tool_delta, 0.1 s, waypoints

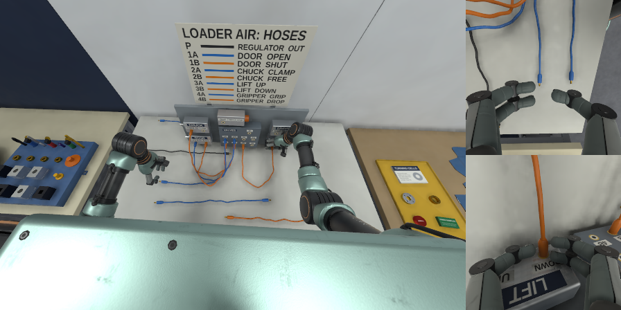R 218 729 469, -28 92 26, -96 -29 1, 19, tips 0 -19 130, 12 18 130, -12 16 130. L -324 638 271, -2 100 0, -13 0 -99, 22, tips 0 20 130, 12 -19 131, -12 -19 131. Base. Camera 787, 0 87 50, 100 0 0

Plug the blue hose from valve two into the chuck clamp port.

R514496474500500500504t500499500i500502501m500505502 L490496515500494500501t500500500i500500500m500500500 B499501500
